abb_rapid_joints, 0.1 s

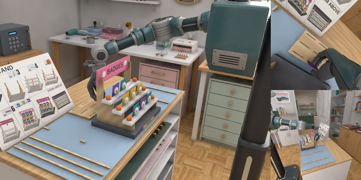R joints 75 12 -101 56 81 -68 47, 594 1 73, -54 0 -84, 84 0 -54, 16, tips 15 32 124, 24 62 125, 6 62 125, -10 40 66, -21 39 59. Torso joints 815. Base. Camera -57 938 624, 41 -82 -40, -89 -46 4
MoveAbsJ [74.9,11.9,-100.5,55.7,81.3,-67.6,47.2], vmax, fine, tool0;
g_MoveTo 15.6;
Set_thumb [15.1,31.8,124.2];
Set_index [24.0,62.4,125.3];
Set_middle [6.3,62.4,125.1];
Set_ring [-9.7,39.9,65.9];
Set_little [-21.5,39.3,59.3];
Set_torso [814.5];
Set_base [0.0,0.0,0.0];

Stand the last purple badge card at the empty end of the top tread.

MoveAbsJ [74.8,12.0,-100.5,56.0,81.2,-67.5,47.4], vmax, fine, tool0;
g_MoveTo 15.7;
Set_thumb [15.2,32.5,124.1];
Set_index [23.9,62.0,125.5];
Set_middle [6.3,62.1,125.3];
Set_ring [-9.8,39.9,66.1];
Set_little [-20.9,39.4,58.6];
Set_base [0.1,0.0,0.0];
